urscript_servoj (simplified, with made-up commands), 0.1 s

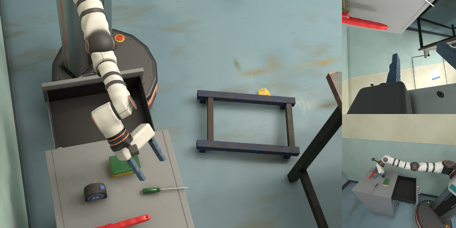R joints 76 34 30 30 -61 143, 651 -513 316, 78 -7 -62, -2 99 -14, 81. Torso joints 653. Camera 1008 -1023 1834, -25 42 -87, 75 65 10
servoj([1.3272, 0.5881, 0.5216, 0.5292, -1.0663, 2.4873])
rq_move(40)
set_torso([0.653])

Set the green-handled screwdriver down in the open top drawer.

servoj([1.3370, 0.5876, 0.5198, 0.5235, -1.0722, 2.4887])
set_torso([0.625])
